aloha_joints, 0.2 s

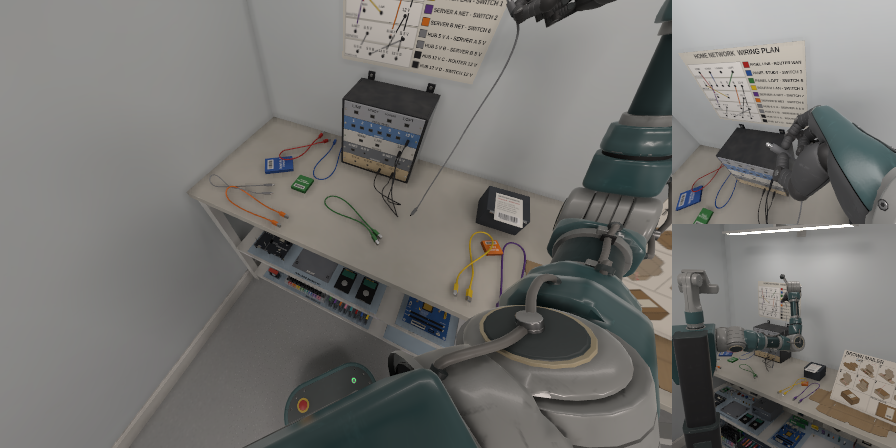R joints 42 66 22 97 61 -95 57, 492 -505 505, 58 43 -69, 65 -76 7, 0, tips 18 36 106, 19 56 108, 6 45 64, -10 43 56, -22 42 51. Torso joints 723. Base. Camera 119 -33 633, 53 -21 -82, -37 -93 0
[0.734, 1.159, 0.381, 1.691, 1.069, -1.664, 1.001, 0.00, 0.018, 0.036, 0.106, 0.019, 0.056, 0.108, 0.006, 0.045, 0.064, -0.010, 0.043, 0.056, -0.022, 0.042, 0.051, 0.723, 0.000, 0.000, 0.000]

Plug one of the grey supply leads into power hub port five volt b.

[0.734, 1.159, 0.381, 1.689, 1.069, -1.664, 1.000, 0.00, 0.018, 0.041, 0.104, 0.020, 0.051, 0.105, 0.006, 0.044, 0.064, -0.010, 0.043, 0.056, -0.022, 0.042, 0.051, 0.723, 0.048, 0.041, -0.084]
